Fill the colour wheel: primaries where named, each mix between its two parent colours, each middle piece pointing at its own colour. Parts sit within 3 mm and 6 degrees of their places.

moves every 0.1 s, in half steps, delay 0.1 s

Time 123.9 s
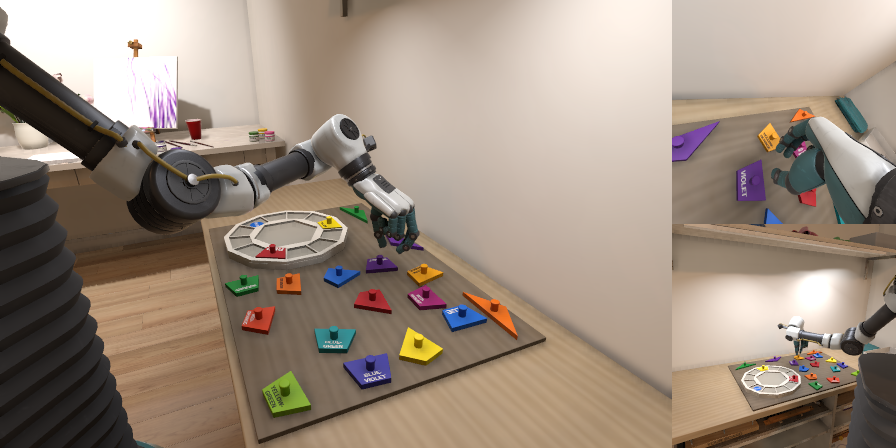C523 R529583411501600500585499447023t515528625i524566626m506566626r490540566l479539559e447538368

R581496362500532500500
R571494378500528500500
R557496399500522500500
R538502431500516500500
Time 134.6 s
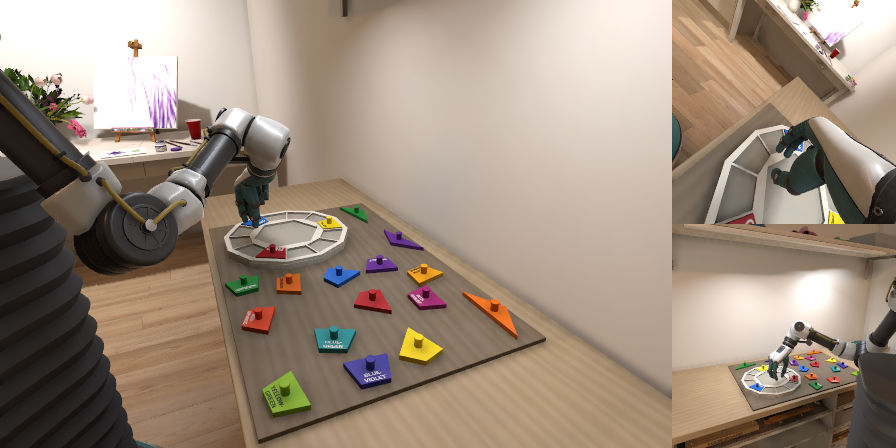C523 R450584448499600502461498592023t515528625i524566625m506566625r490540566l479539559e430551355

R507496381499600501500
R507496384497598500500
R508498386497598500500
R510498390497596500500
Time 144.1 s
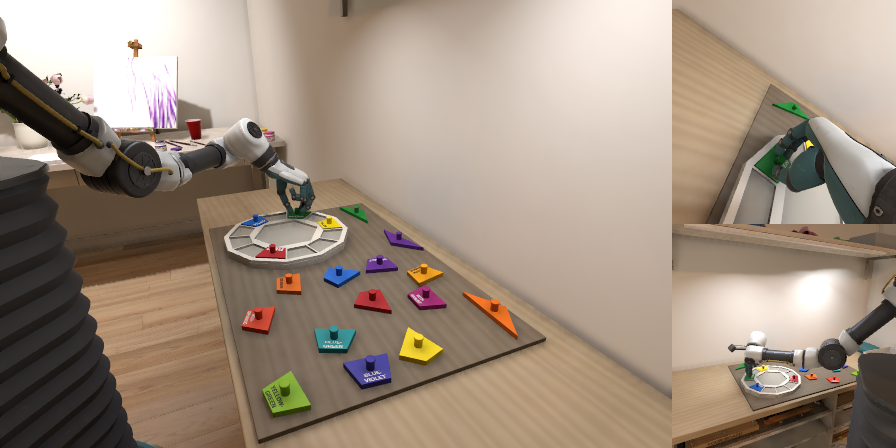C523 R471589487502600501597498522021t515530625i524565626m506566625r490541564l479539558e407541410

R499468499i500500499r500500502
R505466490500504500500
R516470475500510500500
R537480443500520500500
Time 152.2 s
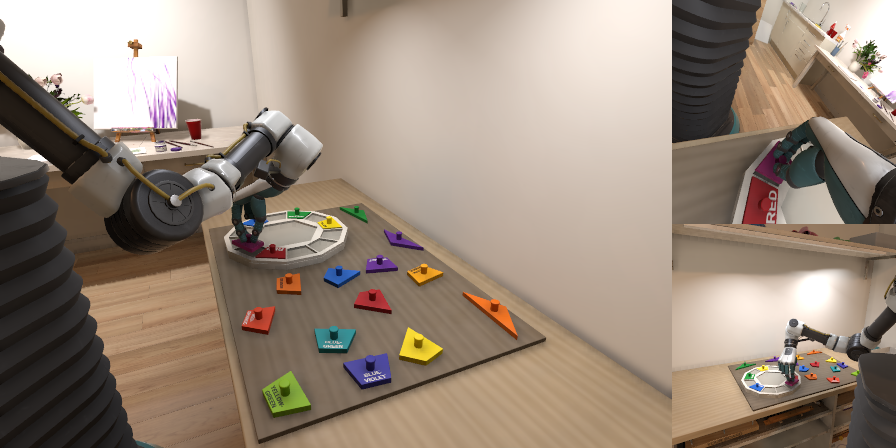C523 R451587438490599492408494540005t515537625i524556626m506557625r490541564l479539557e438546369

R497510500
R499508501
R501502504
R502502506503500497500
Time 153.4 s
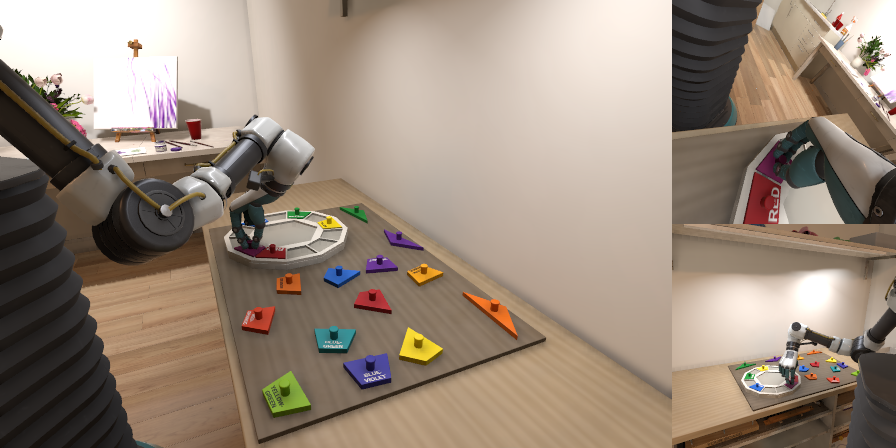C523 R451591439498600498409499540005t515537625i524556626m506557625r490541564l479539557e436548365

Rt500499500i500501500m500501500r500500501
R497492500t500497500i500504500m500504500r500500501
R499488499t500495500i500505500m500506500
R499482499t500492500i499510500m500509500r500500501l500500501
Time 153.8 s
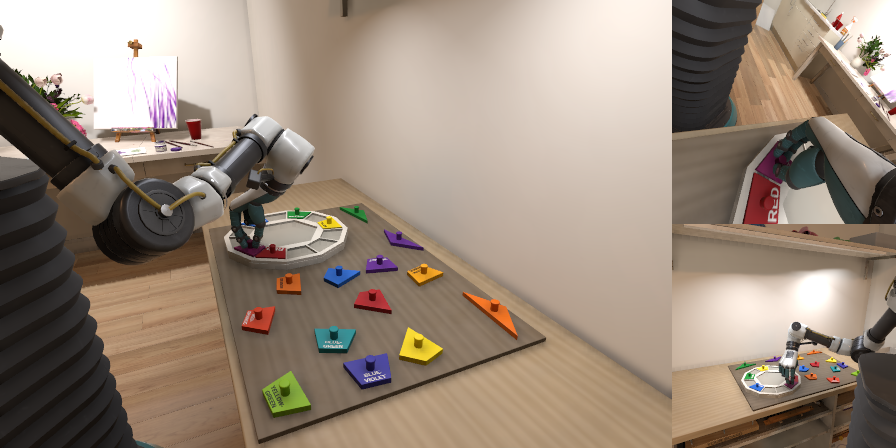C523 R451590439498600498409499541011t515534625i524559626m506561625r491540564l479539557e436548365

R499474499t500494500i499507500m500505500l500500502
R500468500m500502500
R509466498500506500500r500500501
R524470494500518500500
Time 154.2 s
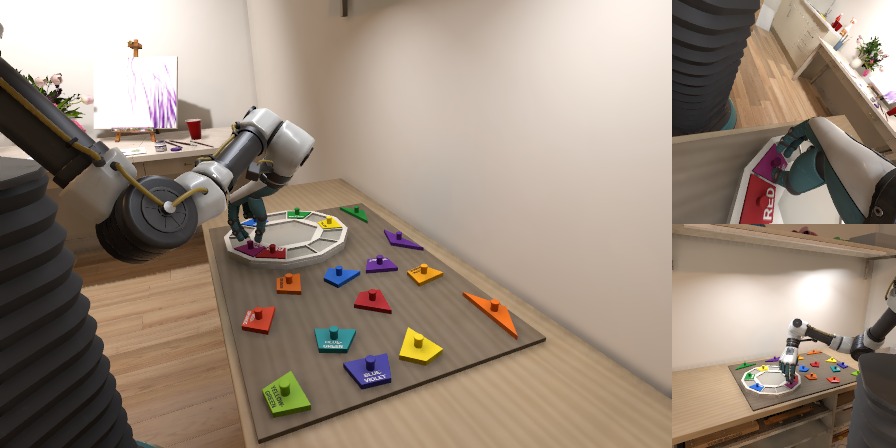C523 R452585439498600498409499541023t515528625i523566626m506566625r491540565l479539559e438546364

R562482485500540500500
R599492476500562497500
R631496470500578497500
R642498468500586497500
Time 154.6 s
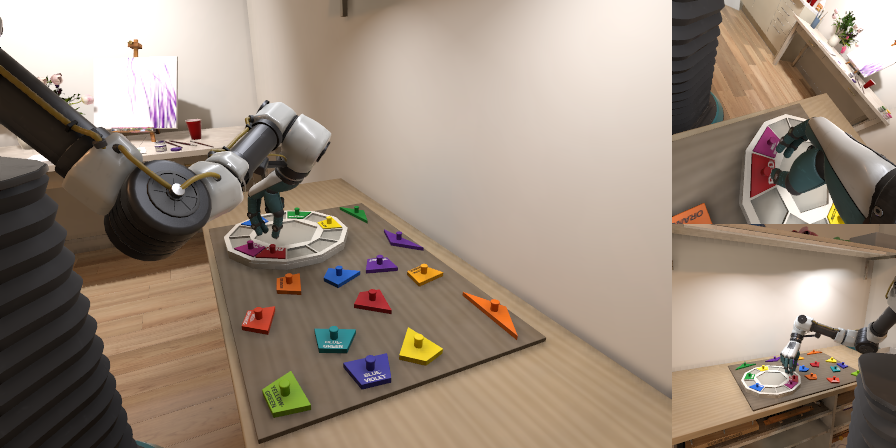C523 R468583435498600498428500570023t515528625i523566626m506566625r491540566l479539559e448538353

R648496468500592497500
R648496468500592497500
R645496468500590497500
R645498468500590494500
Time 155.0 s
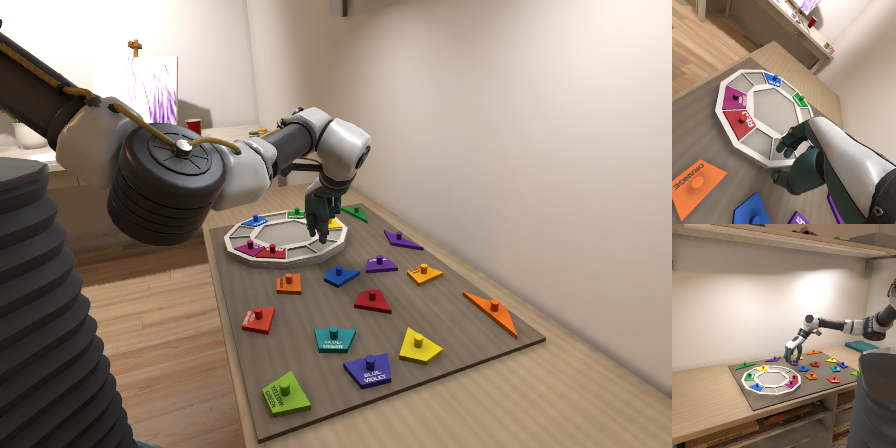C523 R496583429498600499479500598023t515528625i523566626m506566625r491540566l479539559e456527343

R628498470500580494500
R606500475500566497500
R569504484500544497500
R537514491500526497500
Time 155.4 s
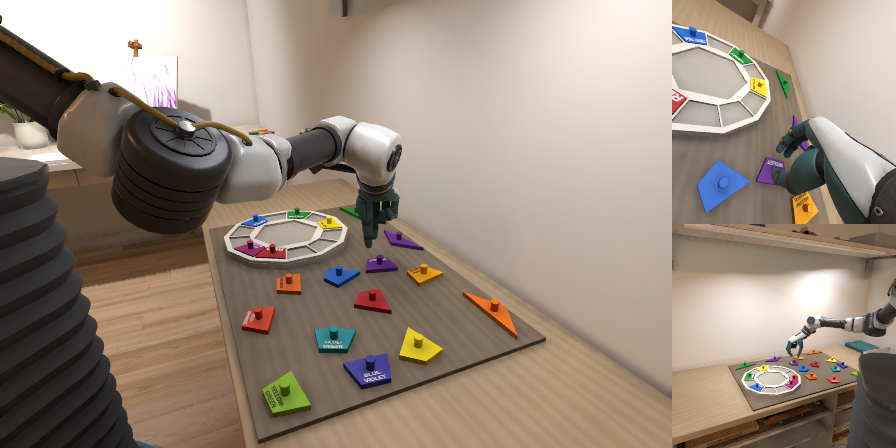C523 R517583424499600500523500597023t515528625i523566626m506566625r491540566l479539559e458525344

R511522498
R501528499499504499500
R496522501
R497512500
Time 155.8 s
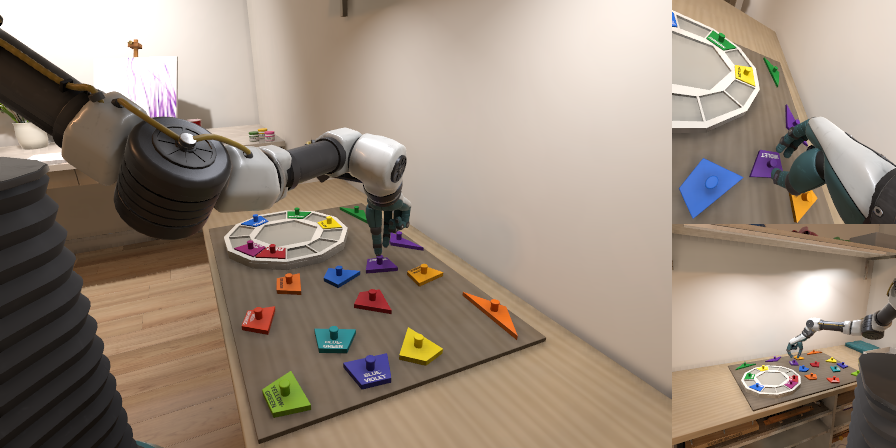C523 R519588424500600500528500596023t515528625i523566626m506566625r491540566l479539559e456528346

hold
hold
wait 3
R499508501
R500520503
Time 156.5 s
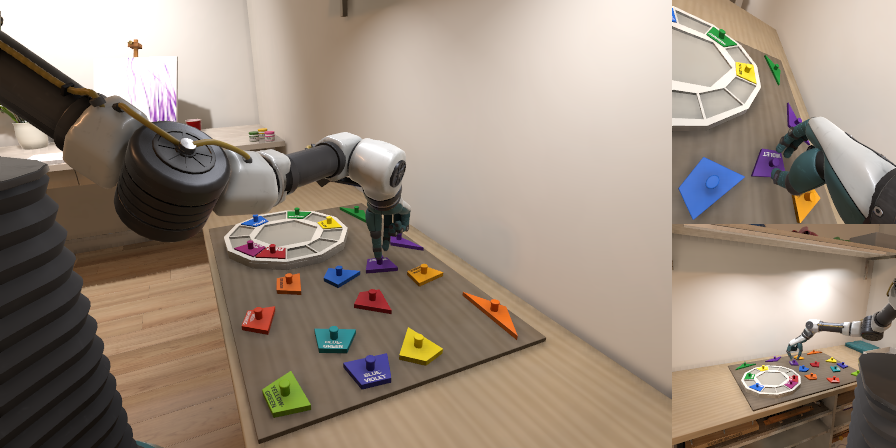C523 R519589424500600500528500596023t515528625i523566626m506566625r491540566l479539559e456529347

R499526501501500501500
R499520501t500506500i500493500m500495500
R497512500
Rt500506500i500492499m500495500
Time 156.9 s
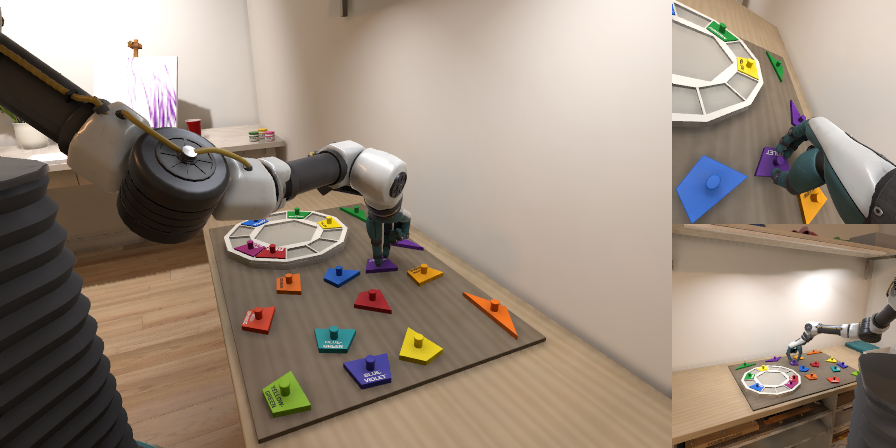C523 R520594424500600500528500596018t515530625i523563626m506563625r491540566l479539559e454531350

Rt500506500i500492499m500495500
Rt500505500m500495500
Rt500501500i500498500m500495500
Ri500501500m500495500
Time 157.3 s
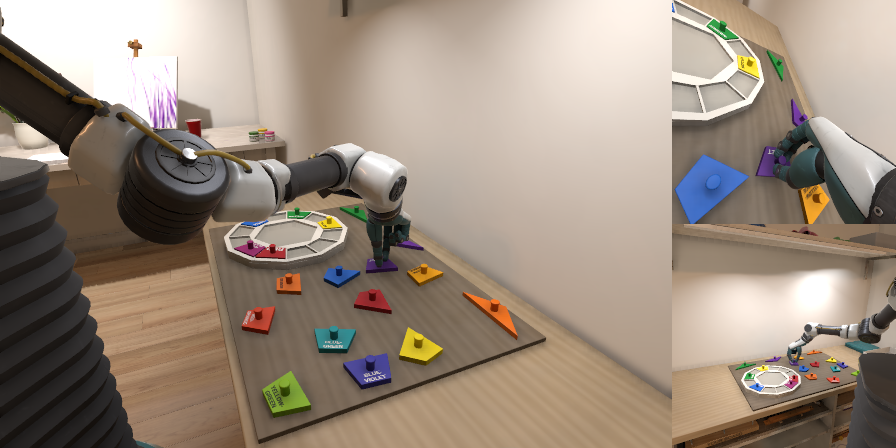C523 R519594424500600500528500596006t514535625i524556626m506557626r491540566l479539559e454531350

R499486499t501504499i500498499m500499499
R499472499t501506498i500497499r499500499l500500499
R497454500
R497444500r500500498
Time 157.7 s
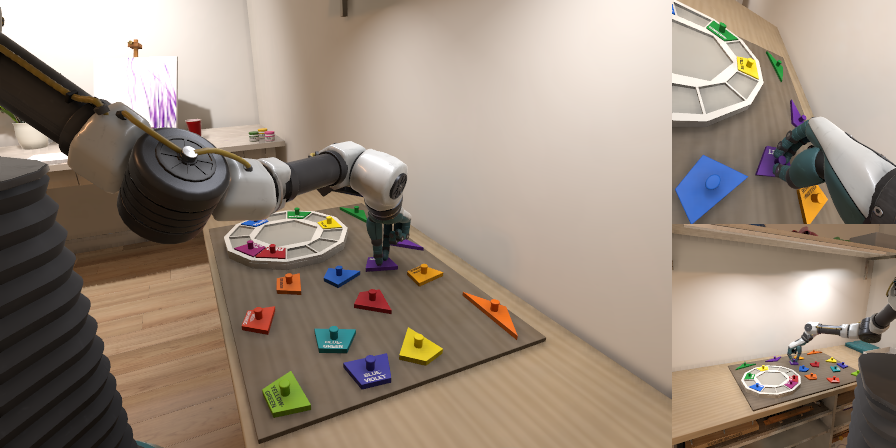C523 R520592424500600500528500596005t515536625i524556626m506557625r490540565l479539559e455529348

R497438500t500504499l500500499
R499440499
R497460500
R497480500
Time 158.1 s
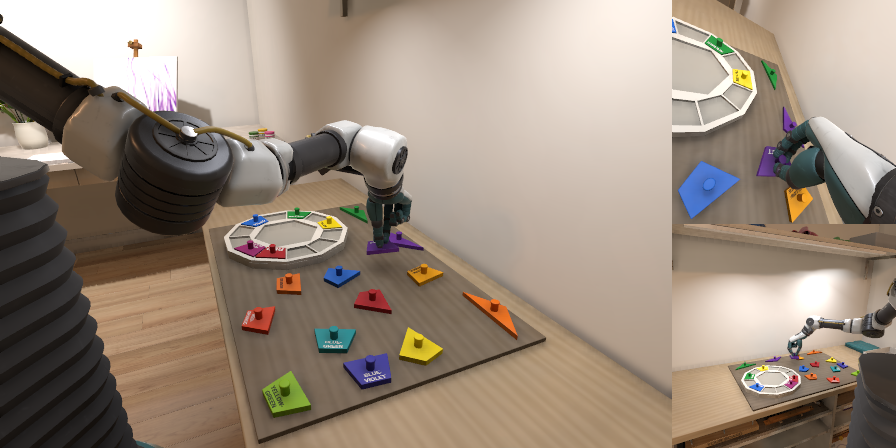C523 R520581424500600500528500596005t515537624i524556626m506557625r490540564l479539558e458524344

hold
R497496500
hold
B500504498
B500514490
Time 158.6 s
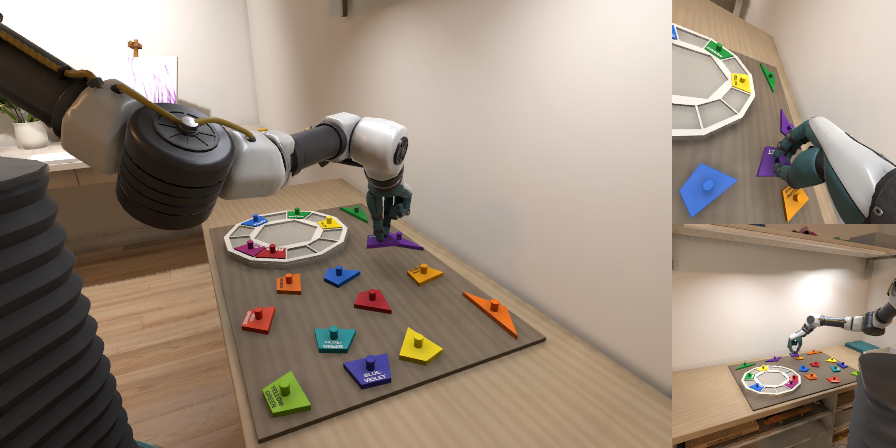C523 R519581424500600500528500596005t514537624i524556626m506557625r490540564l479539558e458524343

B500529480
B500544470
B500555463
B500562459
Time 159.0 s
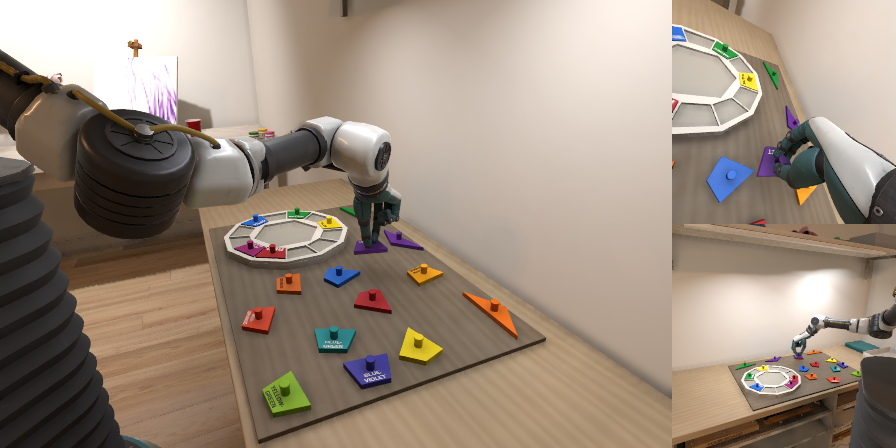C523 R508581417500600500535500594005t514537624i524556626m506557625r490540564l479539558e441524340

B501563458
B501559460
B501550465
B500537474
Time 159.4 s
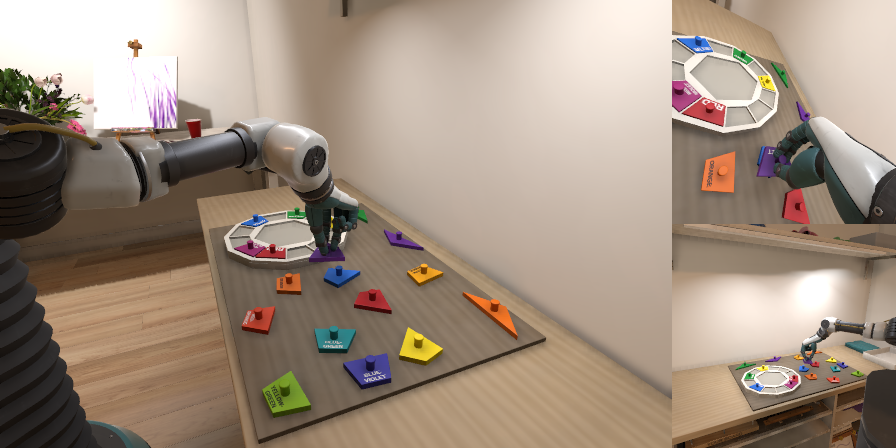C523 R490580408500600500545500589005t514537624i524556626m506557625r490540564l479539558e415524340

B500523483
hold
hold
hold
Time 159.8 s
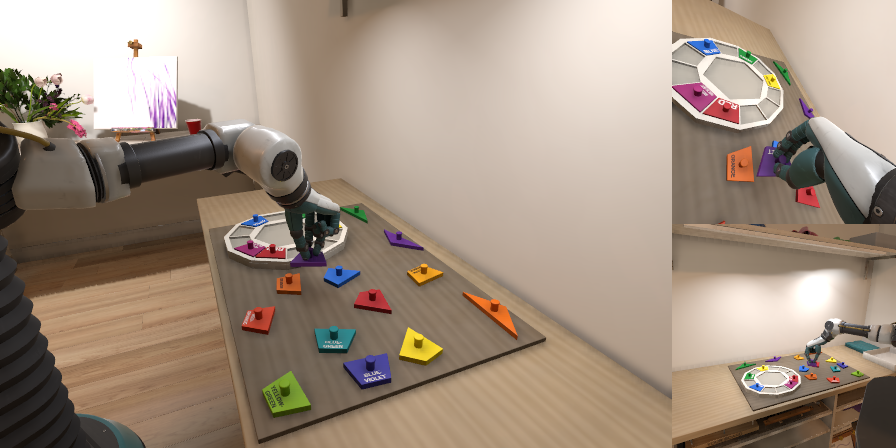C523 R486580406500600500548500588005t514537624i524556626m506557625r490540564l479539558e409524341

hold
hold
hold
hold
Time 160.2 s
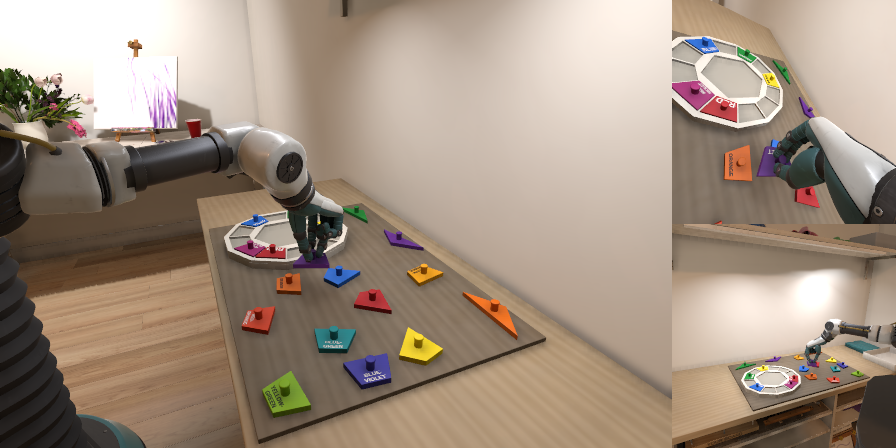C523 R486580406500600500548500588005t514537624i524556626m506557625r490540564l479539558e409524340

hold
hold
hold
hold
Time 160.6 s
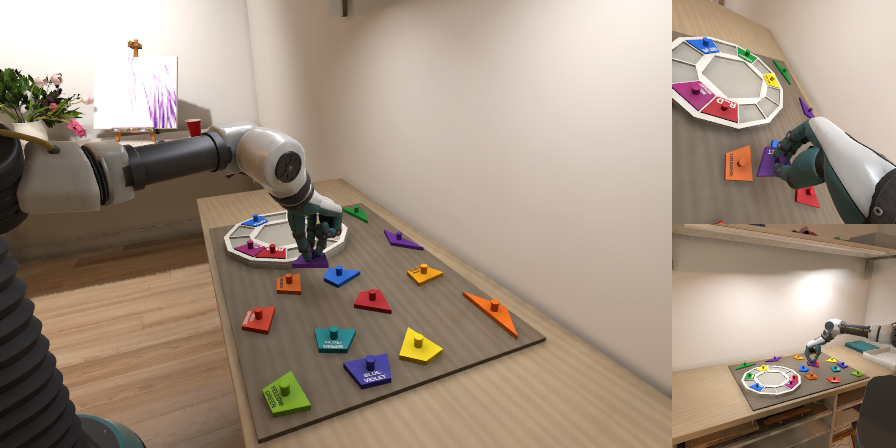C523 R486581406500600500548500588005t514537624i524556626m506557625r490540564l479539558e409524340

R490496507500504500500
R481498516499512502500
R456500540499528502500
R434500563496544502500
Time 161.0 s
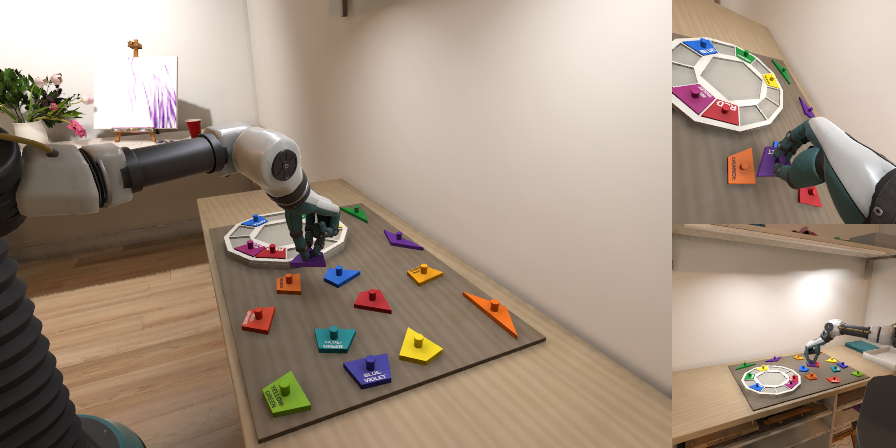C523 R483581409499600500554501584005t514537624i524556626m506557625r490540564l479539558e407526340

R416502582496556502500
R407500594495564504500
R404500598496568502500
R400500603493572503500
